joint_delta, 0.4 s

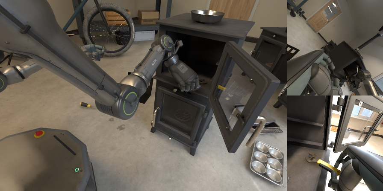R joints 29 8 81 -33 -101 108, 703 -397 506, 36 -8 -93, -24 -97 -1, 6, tips 23 37 129, 22 67 130, 8 53 75, -12 51 67, -26 50 61. L joints 5 4 96 86 -52 14, 581 72 602, 0 -100 0, -100 0 1, 19, tips 20 -30 128, 20 -82 130, 7 -51 88, -12 -48 78, -26 -47 71. Torso joints 461. Camera 55 -580 921, 66 46 -59, 59 -81 3

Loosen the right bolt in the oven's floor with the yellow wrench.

R466528548541540432494t502527485i505479485m500500500r500499500l501499500 L501499499499500500501t500500500i500500500m500500500r500500499l500500499
